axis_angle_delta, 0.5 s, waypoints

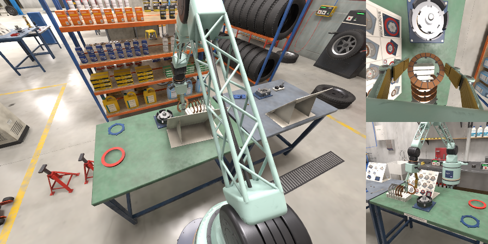R 914 -154 1003, 11 -9 -99, 99 -12 12, 125. Base. Camera 56 179 1712, 66 -27 -71, -38 -93 0

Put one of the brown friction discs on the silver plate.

position: 1.1 9.8 0.6; rotation: 1.00 0.00 0.01 33.9; gripper: 11.9
